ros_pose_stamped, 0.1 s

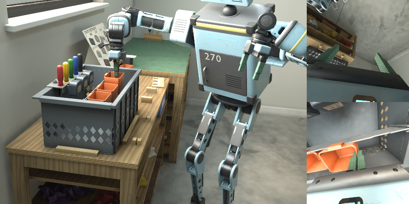R 489 -370 247, -1 0 -100, -87 -50 1, 2. L 368 249 364, 16 -13 -98, 63 78 0, 110. Base. Camera 1611 726 703, -74 -57 -36, -62 78 5
right_pose: {position: {x: 0.4891, y: -0.3697, z: 0.2470}, orientation: {x: 0.865, y: -0.502, z: -0.006, w: 0.001}}
right_gripper: {position: 0.0022}
left_pose: {position: {x: 0.3678, y: 0.2489, z: 0.3645}, orientation: {x: 0.330, y: 0.938, z: -0.034, w: 0.098}}
left_gripper: {position: 0.1100}
base: {forward: 0.0000, left: 0.0000, turn_left: 0.000}

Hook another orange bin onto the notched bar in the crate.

right_pose: {position: {x: 0.4891, y: -0.3696, z: 0.2420}, orientation: {x: 0.864, y: -0.503, z: -0.006, w: 0.001}}
right_gripper: {position: 0.0000}
left_pose: {position: {x: 0.3677, y: 0.2488, z: 0.3647}, orientation: {x: 0.330, y: 0.938, z: -0.034, w: 0.098}}
base: {forward: 0.0003, left: -0.0001, turn_left: 0.000}
